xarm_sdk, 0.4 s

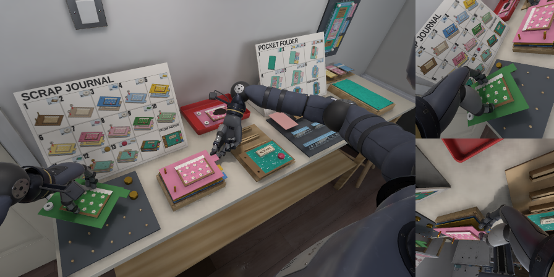R 511 -90 66, -52 85 -12, -9 -20 -98, 7, tips 14 35 124, 24 57 126, 6 58 125, -10 42 56, -22 41 51. L 509 300 94, 0 0 -100, -83 57 0, 57, tips 14 -11 125, 24 -81 126, 7 -85 125, -10 -43 56, -22 -41 51. Base. Camera 106 206 598, 61 -39 -69, -50 -86 6
right.set_servo_cartesian([510.5, -90.3, 65.6, -97.1, 10.2, 30.1])
right.set_gripper_position(62)
right.move_thumb(14.2, 35.3, 124.4)
right.move_index(24.1, 56.6, 125.5)
right.move_middle(5.7, 58.1, 124.8)
right.move_ring(-10.1, 42.4, 56.1)
right.move_little(-21.8, 41.5, 51.1)
left.set_servo_cartesian([508.7, 300.2, 94.1, 179.9, -0.1, -124.4])
left.set_gripper_position(503)
left.move_thumb(14.1, -11.2, 124.5)
left.move_index(24.5, -80.6, 125.6)
left.move_middle(7.1, -85.4, 125.4)
left.move_ring(-10.1, -43.3, 55.6)
left.move_little(-21.8, -41.5, 51.4)
base.move(0.0, 0.0, 0.0)

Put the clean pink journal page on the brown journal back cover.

right.set_servo_cartesian([512.6, -128.7, 72.2, -98.8, 7.3, 33.7])
right.set_gripper_position(77)
right.move_thumb(15.2, 34.3, 124.4)
right.move_index(24.1, 58.6, 125.5)
right.move_middle(5.7, 59.0, 124.8)
right.move_ring(-10.1, 39.4, 59.1)
right.move_little(-21.8, 40.5, 55.1)
left.set_servo_cartesian([508.9, 300.4, 94.1, 179.9, -0.1, -124.4])
left.set_gripper_position(373)
left.move_thumb(16.8, -41.5, 118.2)
left.move_index(22.8, -65.6, 123.6)
left.move_middle(6.3, -70.1, 122.5)
left.move_ring(-10.2, -43.6, 55.3)
left.move_little(-21.4, -41.5, 51.4)
